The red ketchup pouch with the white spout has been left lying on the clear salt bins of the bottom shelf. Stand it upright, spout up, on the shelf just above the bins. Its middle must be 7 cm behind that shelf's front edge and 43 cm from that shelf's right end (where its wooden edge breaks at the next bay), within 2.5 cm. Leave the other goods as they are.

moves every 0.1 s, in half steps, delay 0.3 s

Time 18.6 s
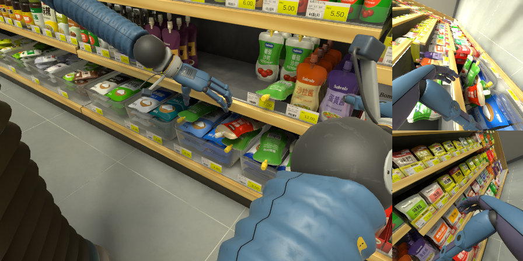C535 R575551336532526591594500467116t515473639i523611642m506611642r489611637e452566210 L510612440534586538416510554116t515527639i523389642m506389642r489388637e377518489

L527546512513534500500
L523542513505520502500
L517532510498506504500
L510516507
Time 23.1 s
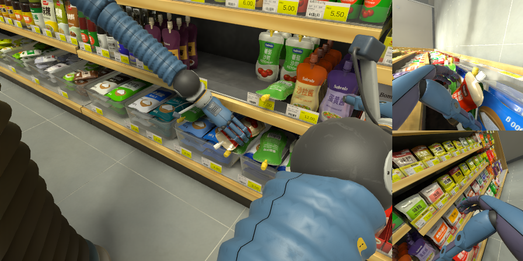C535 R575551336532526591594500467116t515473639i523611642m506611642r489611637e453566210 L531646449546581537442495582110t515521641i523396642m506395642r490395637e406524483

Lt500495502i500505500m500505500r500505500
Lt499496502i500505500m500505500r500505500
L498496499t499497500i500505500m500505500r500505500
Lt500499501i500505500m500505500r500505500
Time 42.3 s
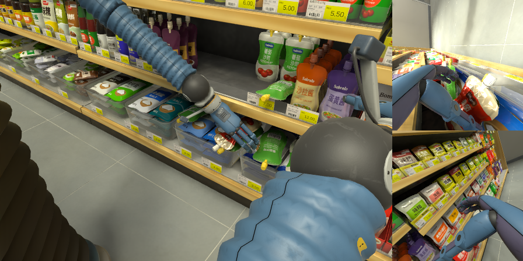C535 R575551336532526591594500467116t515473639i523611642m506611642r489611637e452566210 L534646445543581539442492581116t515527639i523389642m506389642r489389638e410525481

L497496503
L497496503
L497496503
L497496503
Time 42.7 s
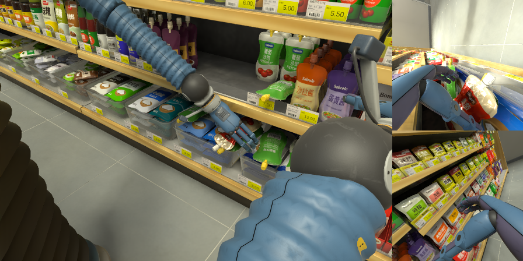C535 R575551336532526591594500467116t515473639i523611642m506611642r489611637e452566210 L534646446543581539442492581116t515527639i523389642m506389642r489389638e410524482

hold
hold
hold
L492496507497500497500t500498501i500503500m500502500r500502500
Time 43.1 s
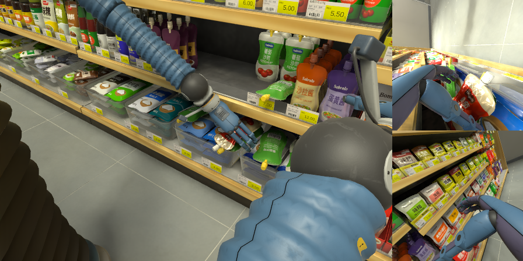C535 R575551336532526591594500467116t515473639i523611642m506611642r489611637e452566210 L533646447543581539442492581116t515527639i523389642m506389642r489389638e409524482

L486496516494500495500t500495502i500506500m500506500r500506500
L485500519491500491500t500492502i500509500m500509500r500509500
L489500515489502486500t500490502i500510500m500510500r500510500
L487504509486502483500i500511500m500510500r500510500
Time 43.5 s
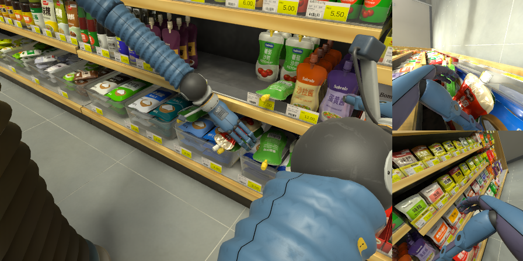C535 R575551336532526591594500467116t515473639i523611642m506611642r489611637e452566210 L532646449545581537442495581116t515525639i523392642m506392642r489391638e407524483

L491504505486500483500t499495500i500506500m500505500r500505500
L495502502489500486500t499496501i500504500m500504500r500504500
L497500501493500490500t500497502
R499496497 Lt500497501i500504500
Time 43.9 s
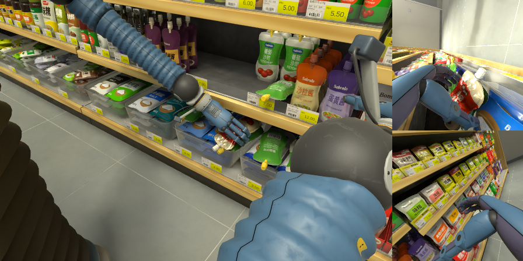C535 R575551336532526591594500467116t515473639i523611642m506611642r489611637e452566210 L530648450555579528443511581095t515514641i523405642m506404642r489403638e397531480

Lt500502499i501500500
L500494500500500500500t500501500i500499500
Lt500499502
R498496499
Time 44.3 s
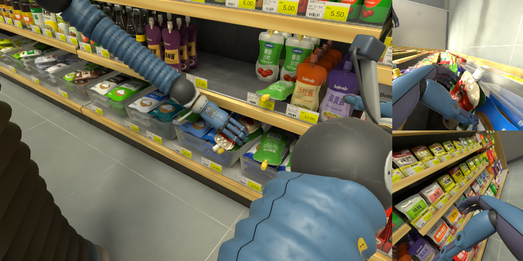C535 R575551336532526591594500467116t515473639i523611642m506611642r489611637e453566210 L530648451557578526443514581090t515512643i523408642m505406642r489405638e394534479

Lt500499501
hold
hold
hold
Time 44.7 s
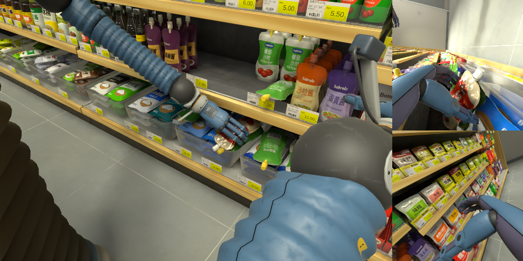C535 R575551336532526591594500467116t515473639i523611642m506611642r489611637e452566210 L530648451557578526443514581091t515511644i523406642m505406642r489405638e394533479

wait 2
L498496499502500501500t500499499i500503500m501502500r500502500
L498496499504500502500t500494498i500505500m501505500r500505500
L501496498505500502500i500505500m500505500
Lt500498498i500505500m500505500r500505500
L501496498502500501500i500505500m500505500r500505500
L498496499i500505500m500505500r500505500
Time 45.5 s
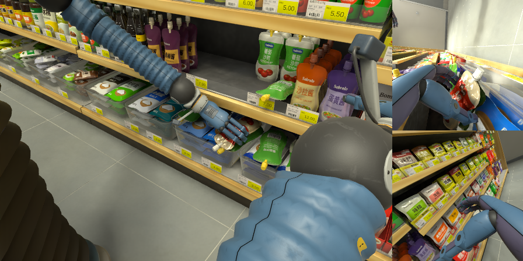C535 R575551336532526591594500467116t515473639i523611642m506611642r489611637e452566210 L530648451556578528443512581081t515506642i523410642m506410642r489409638e395533479

Lt500496499i500505500m500505500r500505500
Lt500496500i500505500m500505500r500505500
Lt500495501i500505500m500505500r500505500
L502494496i500505500m500505500r500505500
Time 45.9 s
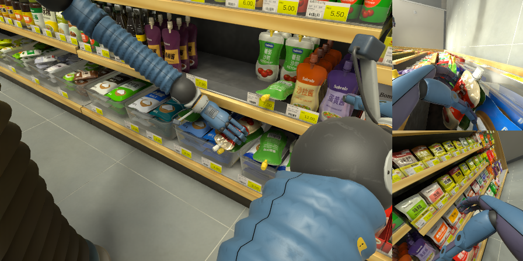C535 R575551336532526591594500467116t515473639i523611642m506611642r489611637e452566210 L530648451555578528443511582076t515508641i523417642m506416642r490415638e395533479

Lt500495501i500505500m500505500r500505500
L500494496t500495501i500505500m500505500r500505500
L500494496t500495501i500505500m500505500r500505500
L500492496t500495501i500505500m500505500r500505500
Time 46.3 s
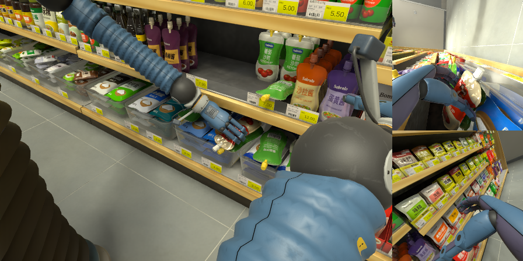C535 R575551336532526591594500467116t515473639i523611642m506611642r489611637e452566210 L530648450555578528443511582066t515504642i523423642m506422642r490422638e395533479

L500492496t500495501i500505500m500506500r500506500
L500492496t500495501i500505500m500506500r500506500
L500492496t501500500i500505500m500506499r500506500
L500492496i500505500m500506499r500506499
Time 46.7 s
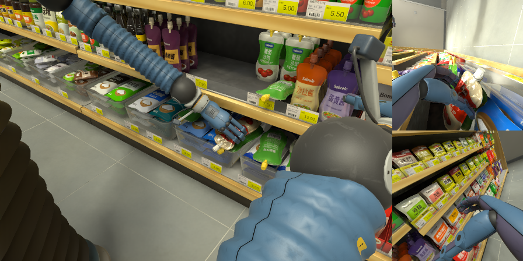C535 R575551336532526591594500467116t515473639i523611642m506611642r489611637e452566210 L530647450555578528443511582057t514500643i523429642m506428643r490428638e395533479

L500492496i500505500m500506500r500506499
L500492496i500505500m500505500r500506500
L500492496t499500500i500505500m500505500r500505500
L500494496i500505500m500506499r500505500
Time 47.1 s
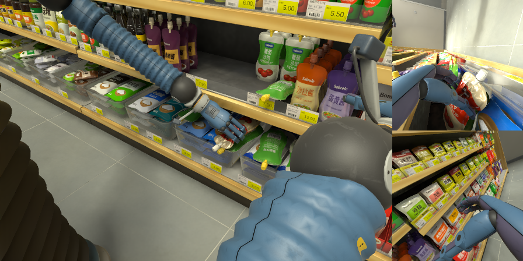C535 R575551336532526591594500467116t515473639i523611642m506611642r489611637e452566210 L531646449555578528443511582053t515502642i523434642m506434642r490434637e395532479

L502494496i500506500m500506500r500506500
L502492496i500506500m500506500r500506500
Li500506500m500506500r500506500
L499494497i500506499m500506499r500506499
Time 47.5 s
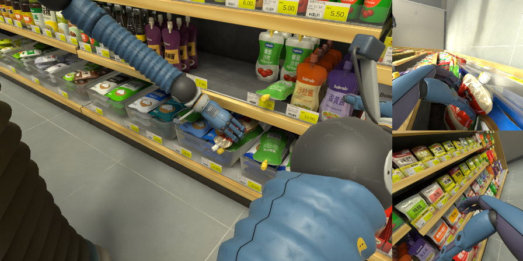C535 R575551336532526591594500467116t515473639i523611642m506611642r489611637e452566210 L531646448555578528443511582048t515503642i523441643m506440643r490441638e395532479

Li500506499m500506499r500506499
L501496498i500506500m500506499r500506500
L502496496m500506500r500505500
Li500505500m500506500r500505500
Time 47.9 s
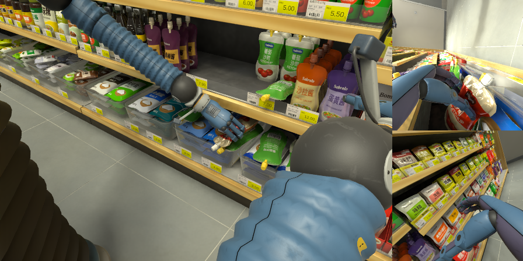C535 R575551336532526591594500467116t515473639i523611642m506611642r489611637e452566210 L531645448555578528443511582041t515503642i523448642m506446642r489448637e395532479

L502496496i500506499m500506499r500506499
Lt500499500i500506499m500507499r500506500
L502496496i500506499m500506499r500505500
Lt500495501i499502499m500501499
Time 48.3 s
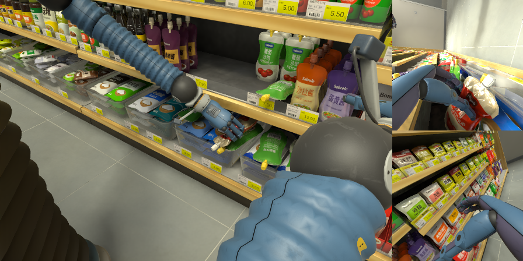C535 R575551336532526591594500467116t515473639i523611642m506611642r489611637e452566210 L532645447555578528443511582035t515503642i523453643m506453643r489453638e396532479

Lt500488503i498505498m500503498
Lt501481504i497508496m499504497
Lt501481503m499505497
Lt501483503i498507497m500505498
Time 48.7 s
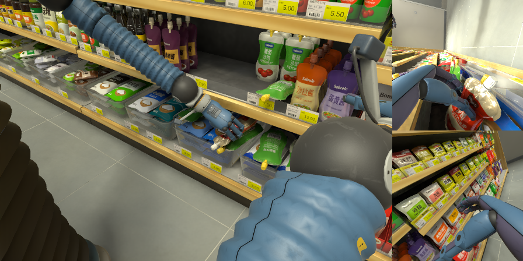C535 R575551336532526591594500467116t515473639i523611642m506611642r489611637e452566210 L532645447555578528443511582031t515502642i523457642m506455642r489457638e396533479

Lt501484502i498507497m500506498
Lt501484502i498508497m500507498
hold
Lt501484502
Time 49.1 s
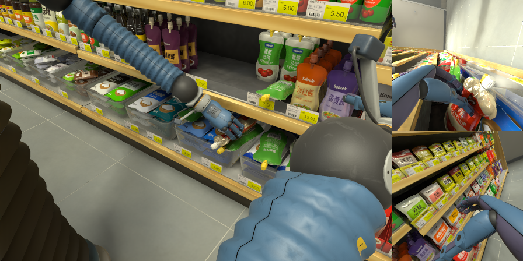C535 R575551336532526591594500467116t515473639i523611642m506611642r489611637e452566210 L532645447555578529443510582021t514495644i522461641m506458642r489457638e396532479

Lt501484502
hold
L499496497
L499494497
L497492497
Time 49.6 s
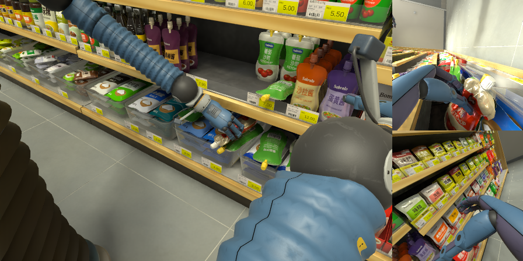C535 R575551336532526591594500467116t515473639i523611642m506611642r489611637e452566210 L532645447555578529443510581017t514493644i523462641m506459642r489457638e396532479

L497488497t502484502
L497486497500500500500
L497484497
L495486496
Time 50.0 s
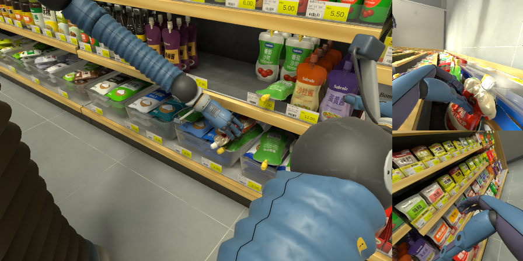C535 R575551336532526591594500467116t515473639i523611642m506611642r489611637e452566210 L531644446555578529443510582016t514492644i523462641m506459642r489457638e395532480

L495486498
L496488498
L498490499
L499492497
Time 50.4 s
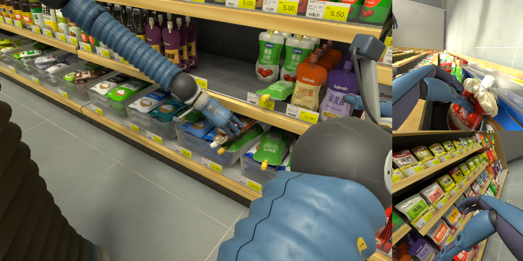C535 R575551336532526591594500467116t515473639i523611642m506611642r489611637e452566210 L530642446555578529443510581015t515491645i523462641m506459642r489458638e394531480

hold
hold
hold
hold
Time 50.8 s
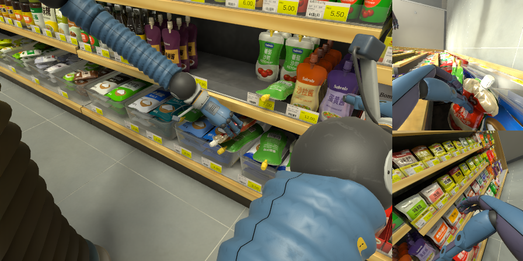C535 R575551336532526591594500467116t515473639i523611642m506611642r489611637e452566210 L530641446555578529443510581015t515490645i523462641m506459642r489458638e394531481

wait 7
Lt500486501
hold
Lt500486501
Lt500486501
hold
hold
Lt500486501
hold
hold
hold
hold
hold
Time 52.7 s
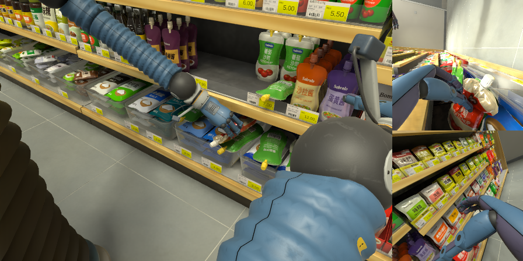C535 R575551336532526591594500467116t515473639i523611642m506611642r489611637e452566210 L530641446555578529443510581012t515488645i523462641m506459642r489458638e394531481

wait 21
L498494499
L495486496
L489478491
L477472474
L463472457
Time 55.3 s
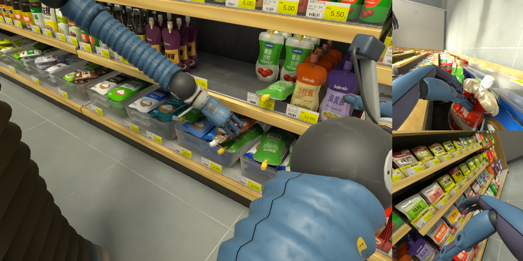C535 R575551336532526591594500467116t515473639i523611642m506611642r489611637e452566210 L530641446555578529443510581012t515488645i523462641m506459642r489458638e393530481

L453466443496500498500t500487501
L448462436490500498500t500487501
L447456438479502493500
L447452447468502488500
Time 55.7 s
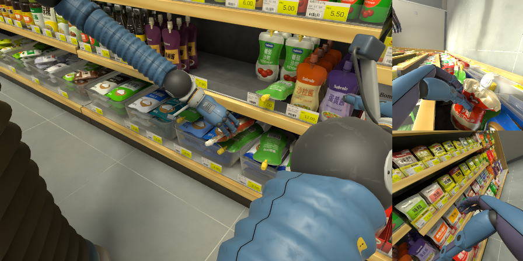C535 R575551336532526591594500467116t515473639i523611642m506611642r489611637e452566210 L525636439555579528443511581011t515487645i523462641m506459642r489458638e385531481

L448448454461498484500t501488501
L452446460457496483500t501489501
L455446468458492481500
L460444477459488479500
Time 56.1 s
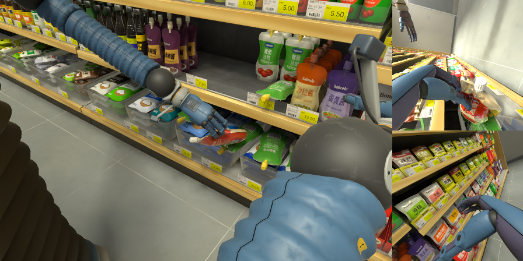C535 R575551336532526591594500467116t515473639i523611642m506611642r489611637e452566210 L514628426560579514444528578006t514483645i523462641m506461641r489458638e369533479

L464444483460484477500t502491500
L468446488462482476500
L470450488465480475500
L474452490465478475500
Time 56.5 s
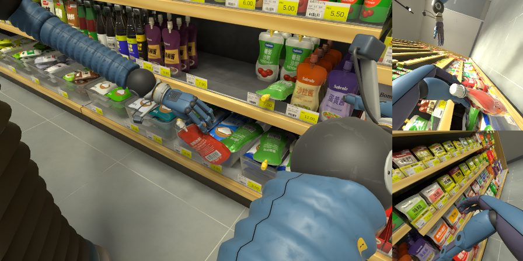C535 R575551336532526591594500467116t515473639i523611642m506611642r489611637e452566210 L505616419570571495445558561002t514480646i523462641m506464640r489458638e350541469

L477454494465476475500t502491500
L480454495467474476500
L481458498467472476500
L483460499469470477500
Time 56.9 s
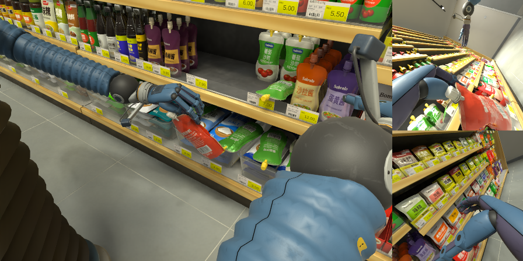C535 R575551336532526591594500467116t515473639i523611642m506611642r489611637e453566210 L500604417583554489451582530002t513479645i523462641m506464640r489458638e333552450

L485462500469470477500
L488464501470470475500
L489464504471470476500
L489464504471468476500
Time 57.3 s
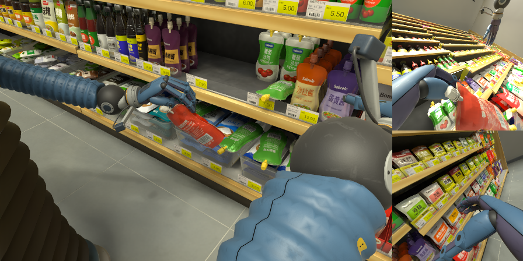C535 R575551336532526591594500467116t515473639i523611642m506611642r489611637e453566210 L497597417592540495460592504001t513479645i523462641m506464640r489458638e323563423

L491464505471468476500
L493466506471468476500t503491501e519530386
L496464509474468475500e525522417
L497464512474468475500e530520435
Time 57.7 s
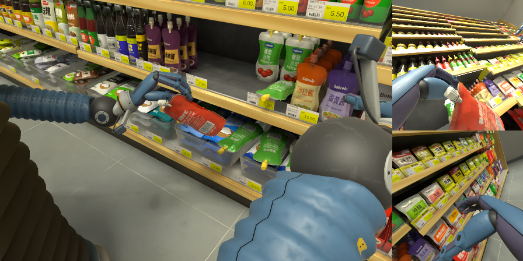C535 R575551336532526591594500467116t515473639i523611642m506611642r489611637e453566210 L495589419597524510479595477000t513478645i523463641m506464640r489458638e322571394

L499464513474468475500e536518446
L500466515474468475500e540518457
L502464519477466474500e547520469
L503466521477466474500e551520479
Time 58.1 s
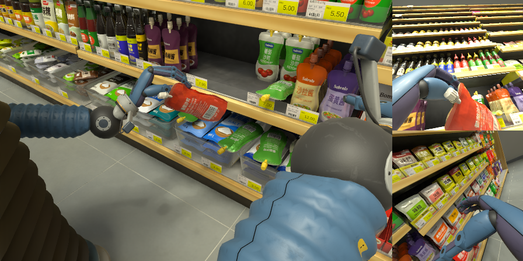C535 R575551336532526591594500467116t515473639i523611642m506611642r489611637e453567210 L494581423595511528503590456000t512478645i522463641m506464640r489458638e327575380

L505470522477468474500e555520490
L506470525480470477500e556518503
L508476521482476481500e551516513
L507480519487480485500e543512517
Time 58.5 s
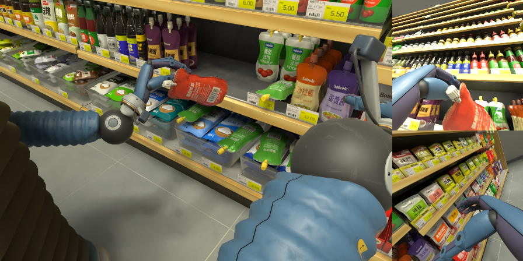C535 R575551336532526591594500467116t515473639i523611642m506611642r489611637e453566210 L494574428587501550531578445000t511477645i522463641m506463640r489458638e337579375

L505486513492486490500e532508517
L503488508494492493500e519506515
L500494504497496497500e509504509
hold
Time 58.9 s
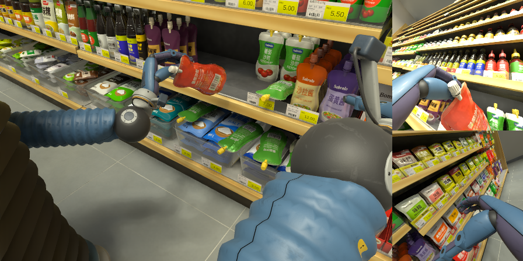C535 R575551336532526591594500467116t515473639i523611642m506611642r489611637e452566210 L495570433577497564549567444000t511477645i523463641m506463640r489458638e346582378

hold
hold
hold
hold
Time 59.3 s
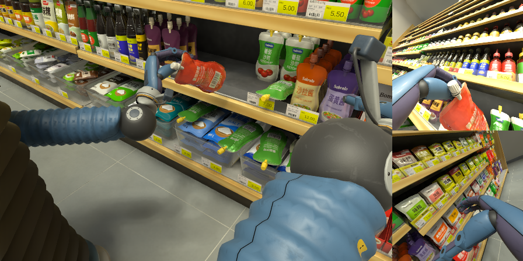C535 R575551336532526591594500467116t515473639i523611642m506611642r489611637e453567210 L495570434575497566552565444000t511477645i523463641m506463640r489458638e347582379

hold
hold
L499496502
hold
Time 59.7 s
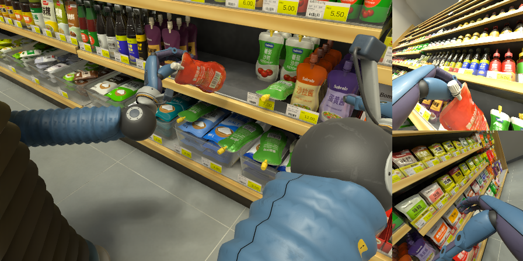C535 R575551336532526591594500467116t515473639i523611642m506611642r489611637e453567210 L495570434575497566552565444000t511477645i523463641m506463640r489458638e347582379

hold
hold
hold
hold
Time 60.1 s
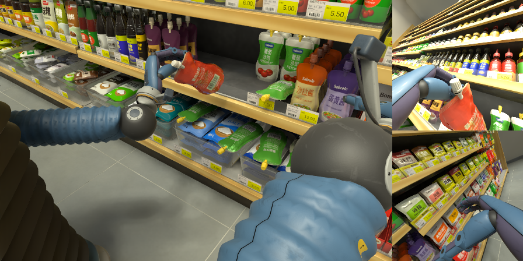C535 R575551336532526591594500467116t515473639i523611642m506611642r489611637e453567210 L495570434575497566552565444000t511477645i523463641m506463640r489458638e347582379

hold
Li498503498
hold
Lt503504499i502494503m500496502
